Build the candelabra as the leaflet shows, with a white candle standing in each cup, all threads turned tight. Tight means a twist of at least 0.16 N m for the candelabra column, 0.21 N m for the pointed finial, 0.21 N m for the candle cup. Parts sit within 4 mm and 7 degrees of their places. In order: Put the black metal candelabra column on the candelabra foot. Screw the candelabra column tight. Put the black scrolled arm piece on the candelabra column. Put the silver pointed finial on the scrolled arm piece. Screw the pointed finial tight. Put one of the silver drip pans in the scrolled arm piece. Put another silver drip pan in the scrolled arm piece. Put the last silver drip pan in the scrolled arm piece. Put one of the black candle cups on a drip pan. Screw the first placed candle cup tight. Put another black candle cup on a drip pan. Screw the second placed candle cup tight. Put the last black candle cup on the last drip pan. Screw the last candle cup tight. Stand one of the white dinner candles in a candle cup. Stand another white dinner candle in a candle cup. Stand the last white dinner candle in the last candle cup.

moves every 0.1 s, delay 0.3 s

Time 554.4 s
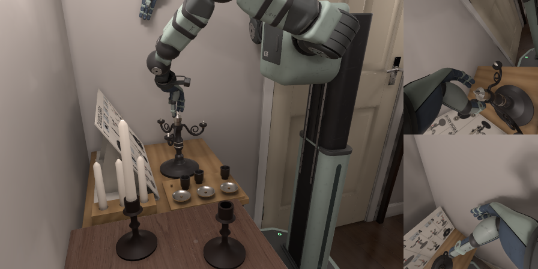C522 R449498517476589461463529589081t513490603i518589604m503590605r489590602e540441532 L477574482500600501474501404044t512489604i520433605m505432605r492467555e511482421

hold
hold
hold
hold
Lt500503501i499496501m500506498
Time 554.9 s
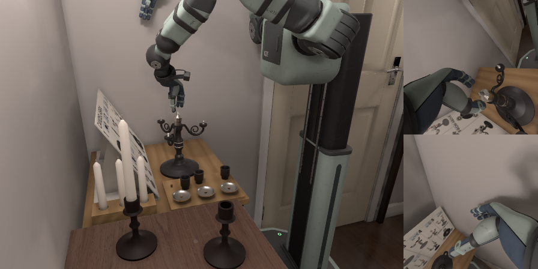C522 R449498517476589461463529589081t513490603i518589604m503590605r489590602e540441532 L477572482500600501474501404044t512489604i520433605m505432605r492467555e512481421

Lt500510501i497488501m499521488
Lt500517500i495482499m499529471
Lt501517498i495484497m500522465
Lm501510473
Li498496499m501503488
Lm500501495
Lm500500497
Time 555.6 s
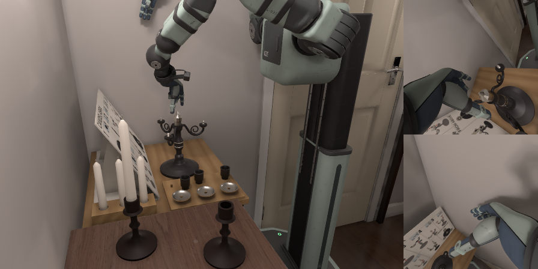C522 R449498517476589461463529589081t513490603i518589604m503590605r489590602e540441532 L477573482500600501474501404058t513508604i514412604m505463568r492467555e512481421

hold
L503499498500499500500t500493501i500502501
L507498494501496499500t500491501i500505501
L511497489502492498500
L516497483502488496500t499497500i499505500
L521498479503485494500i499502499
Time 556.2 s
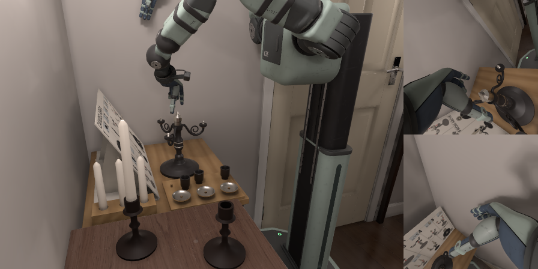C522 R449498517476589461463529589081t513490603i518589604m503590605r489590602e540441532 L477572481500600501475501403056t513506604i513412604m505464563r492467555e512481420

L523502477503484494500i500500499
L523506477503484494500i500498499
L523510477503483494500i500497498
L522512478504483493500i500497498
L521515479504483494500t500498501i500495499e513514468
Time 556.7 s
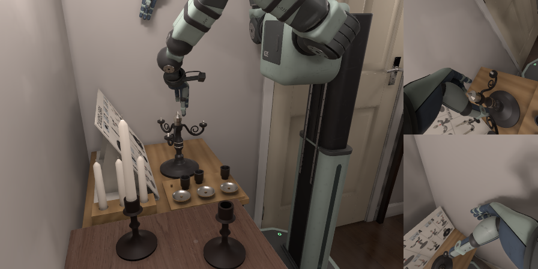C522 R449498517476589461463529589081t513490603i518589604m503590605r489590602e540441532 L486572471508599507499507400046t512502604i513422607m505464562r492467555e519479405

L520517480503483494500t500489501i500502500m500500499r500500499e513517470
L520519481503483494500t501500500i500495498m500499500r500500501e512518474
L519521481503483493500t500503500i500498499e512519476
L518522482503484493500t500498500i500501500r500499500
L517523484503484494500t500502500i500498500
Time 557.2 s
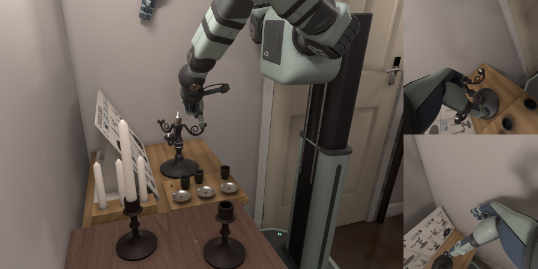C522 R449498517476589461463529589081t513490603i518589604m503590605r489590602e540441532 L497580460516597517531511406040t512496605i513422607m505464562r492467555e526485389

L517524484503483494500t500501500i500501500m500501500
L516525485504483494500t500492501i500510501m500501498r500500499
L516526485504483494500t501481500i501520501m500500497r500500498
L515526486503483494500t501475498i501524499m500500497r500500498
L514527486503483494500t500510498i500490498m500500499r500501500
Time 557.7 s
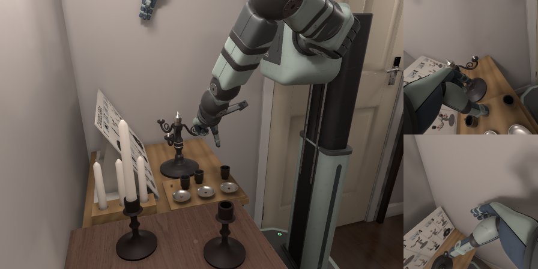C522 R449498517476589461463529589081t513490603i518589604m503590605r489590602e540441532 L506592451520594528559511420045t513499605i513421606m505463562r492466555e532497378

L514527487503483494500m500500502r500501502
L513528487503483494500m500500502
L513528488503484494500m500500502
L512527489503484494500t500503500
L511524491503485495500m500500501
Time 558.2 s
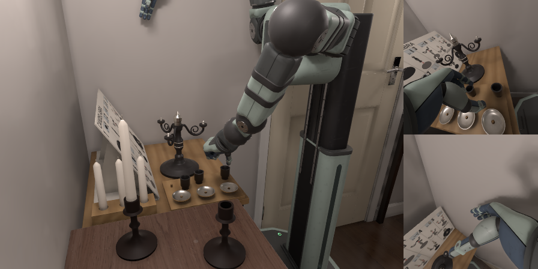C522 R449498516476589461463529589081t513490603i518589604m503590605r489590602e540441532 L513606444520589540582507443040t513496605i513423606m505464561r492467555e539511371

L508518493502489497500
L506512496501493498500
L503506498
hold
hold
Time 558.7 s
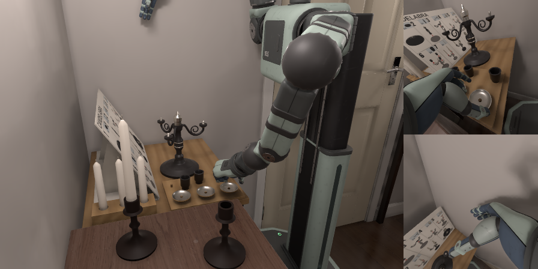C522 R449498516476589461463529589081t513490603i518589604m503590605r489590602e540441532 L518618439517585549594502465047t513501604i513420605m505464562r492467555e544522369

hold
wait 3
L500499502
hold
L500499502
hold
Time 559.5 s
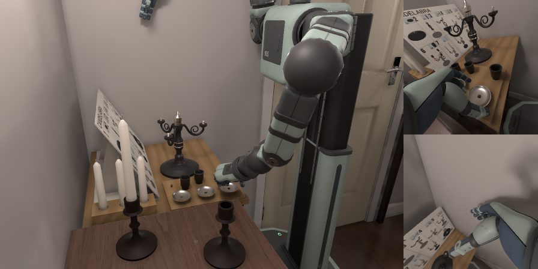C522 R449498516476589461463529589081t513490603i518589604m503590605r489590602e540441532 L518619438516585550594501467047t513501604i513420605m505464562r492467555e544522369

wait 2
L500501502
L500503502500499499500
L500504502
L500505502
L500505502
